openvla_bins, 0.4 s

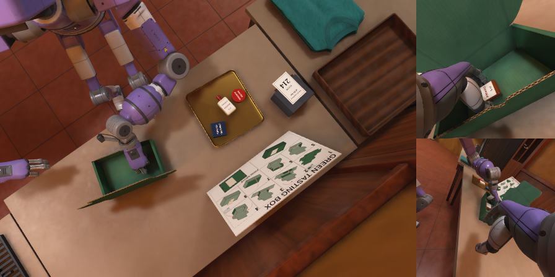R -612 102 1038, 17 12 98, 97 -21 -14, 58, tips 15 11 124, 24 83 126, 6 83 125, -10 40 66. L -274 92 1160, 0 15 99, -38 -91 14, 41, tips 14 -19 124, 24 -75 125, 6 -75 125, -11 -44 55. Base. Camera 1179, 0 -15 -99

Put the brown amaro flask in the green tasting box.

128 128 128 128 128 128 154 128 128 128 128 128 128 128 128 128 128 128 128 128 128 128 128 128 128 131 127 142 130 129 119 129 128 119 130 128 128 128 128 128 128
